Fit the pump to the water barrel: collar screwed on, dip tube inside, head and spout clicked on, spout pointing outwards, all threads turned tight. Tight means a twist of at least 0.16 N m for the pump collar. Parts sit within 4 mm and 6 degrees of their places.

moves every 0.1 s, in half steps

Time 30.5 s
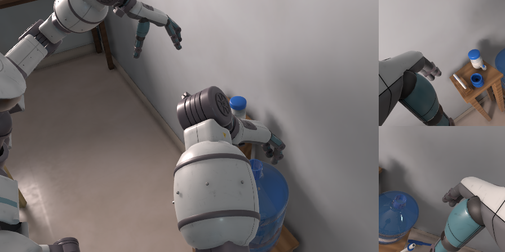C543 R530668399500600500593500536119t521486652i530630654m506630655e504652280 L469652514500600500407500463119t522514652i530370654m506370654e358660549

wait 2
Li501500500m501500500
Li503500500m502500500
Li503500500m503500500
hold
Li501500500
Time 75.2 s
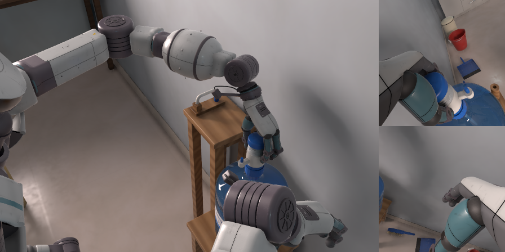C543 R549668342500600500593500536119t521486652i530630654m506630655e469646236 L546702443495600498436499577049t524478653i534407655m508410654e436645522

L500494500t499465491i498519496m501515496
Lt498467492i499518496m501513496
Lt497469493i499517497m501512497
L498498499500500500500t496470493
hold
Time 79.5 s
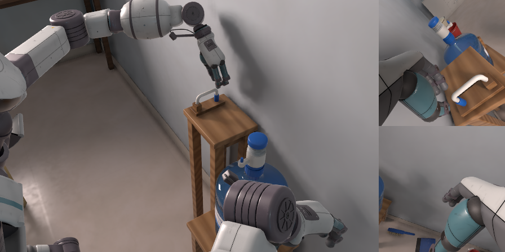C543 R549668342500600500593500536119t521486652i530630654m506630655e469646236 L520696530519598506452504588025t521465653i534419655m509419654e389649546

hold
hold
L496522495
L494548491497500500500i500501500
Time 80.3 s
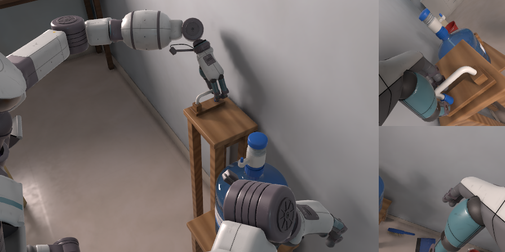C543 R549668342500600500593500536119t521486652i530630654m506630655e469646236 L519711529520598505452505588023t521464653i534421655m509420654e388654546

L500512500t500496500i500505500m500505500
Lt500497500i500505500m500505500
Lt500497500i500505500m500505500
Lt500497500i500505500m500505500
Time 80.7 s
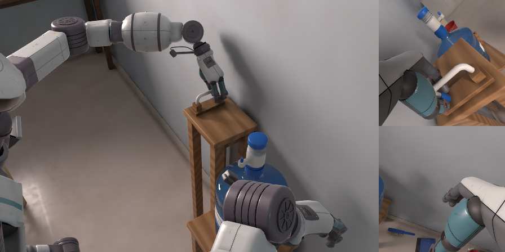C543 R549668342500600500593500536119t521486652i530630654m506630655e469646236 L519713529520598505452505588013t521460653i534427655m509426654e388655546

Lt500501500i500501500m500505500
Lt501492498i499504498m499503498
Lt502482494i498508496m499506496
L500502500t502480494i498508497m499506496
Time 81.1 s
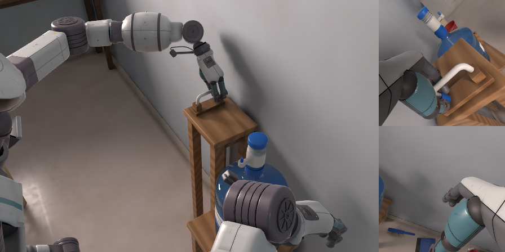C543 R549668342500600500593500536119t521486652i530630654m506630655e469646236 L519713529520598505452505588009t521459653i534429654m509429654e388655546

Lt502483495
Li498509497
Lm500507497
L500496500t502483494i498510497
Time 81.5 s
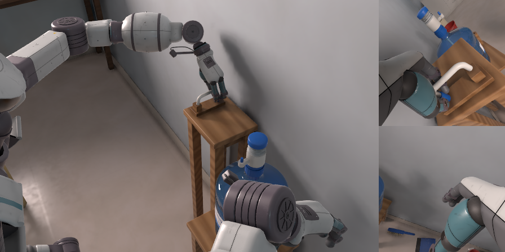C543 R549668342500600500593500536119t521486652i530630654m506630655e469646236 L519713529520598505452505588008t522457653i534429654m509429654e388655546

L500480500m499508497
L501462496t502482494
L503446468
L505442435500502500500t502481494i498511496m500508496e502474501
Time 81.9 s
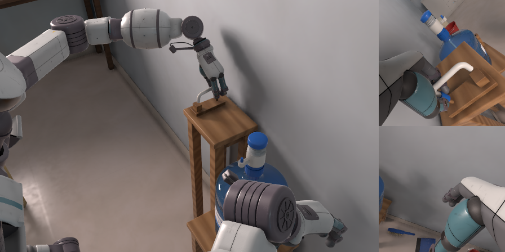C543 R549668342500600500593500536119t521486652i530630654m506630655e469646236 L519707527520598505452505588008t522457652i534429655m508429654e388653546

L505454403502504501500e510476500
L506470389502504501500t501480493e517484497
L507482380500504500500i498512496m499509496e523492495
L509480381500504500500t502478492i497512495e527490493
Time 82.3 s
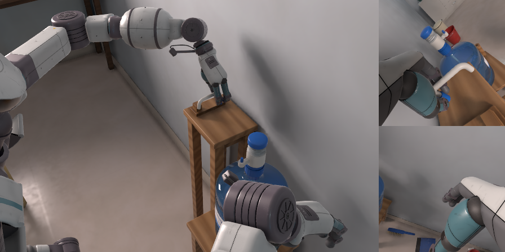C543 R549668342500600500593500536119t521486652i530630654m506630655e469646236 L520699505520598506454504589007t521457652i534429655m509429654e391649546

L507482380500506500500i497512495e534490490
L507482380m500510495e541490487
L510482379500504500500e545492485
L509482381500504500500e549488483
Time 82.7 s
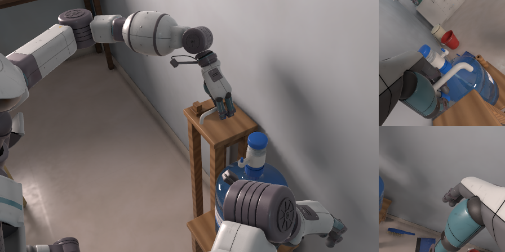C543 R549668342500600500593500536119t521486652i530630654m506630655e469646236 L522696481520598506457503590007t521457652i534429654m509429654e399647543

L507482380500506500500e554486480
L508480383e556486476
L511482382500504500500e561488473
L515486383501504498500e568488467
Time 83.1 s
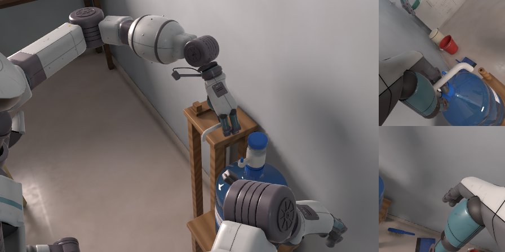C543 R549668342500600500593500536119t521486652i530630654m506630655e469645236 L524692457520598506459502591007t521457652i534429654m509429653e411644538

L526494391e571490462
L536500405498502499500e572494458
L532506434e553500467
L525506461
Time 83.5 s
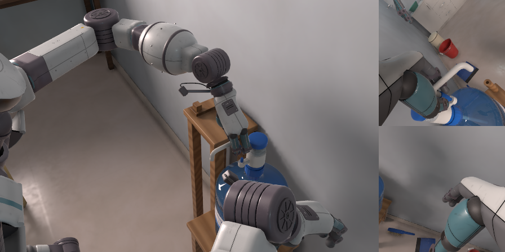C543 R549668342500600500593500536119t521486652i530630654m506630655e469646236 L530692437520598507461502592007t521457652i534429654m509429653e425642530

L513502485
hold
hold
hold
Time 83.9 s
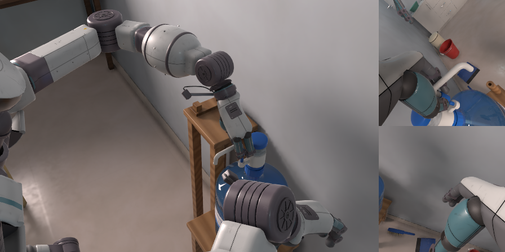C543 R549668342500600500593500536119t521486652i530630654m506630655e469645236 L532692435521598506460503592007t521457652i534429654m509429653e427643529

L505508503498502503500
L510516507495502507500
L509526509494500508500
L505528506497500505500
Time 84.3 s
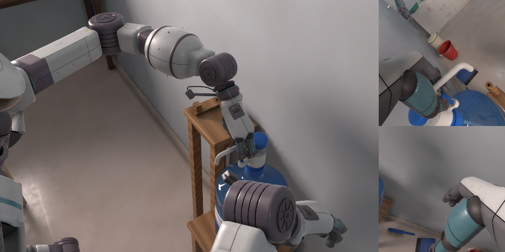C543 R549668342500600500593500536119t521486652i530630654m506630655e469645236 L533695436517598503461504592007t521457652i534429654m509429653e428645528

L503526502
L500518500
hold
L500504500
